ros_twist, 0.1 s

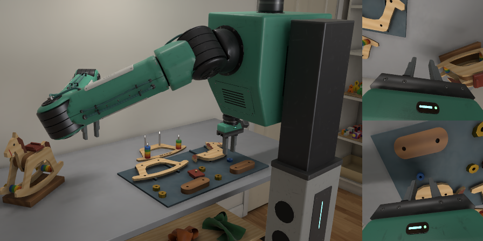R 346 -179 59, 1 0 -100, 1 100 0, 34. L 560 333 177, 0 -1 -100, 1 100 -1, 34. Base. Camera -683 951 673, 73 -61 -31, -64 -77 2

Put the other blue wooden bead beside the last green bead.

right_twist: {linear: {x: -0.007, y: -0.008, z: -0.003}, angular: {x: 0.00, y: 0.00, z: 0.00}}
right_gripper: {position: 0.034}
left_twist: {linear: {x: 0.000, y: 0.000, z: 0.000}, angular: {x: 0.00, y: 0.00, z: 0.00}}
left_gripper: {position: 0.034}
cmd_vel: {linear: {x: 0.000, y: 0.000}, angular: {z: 0.00}}
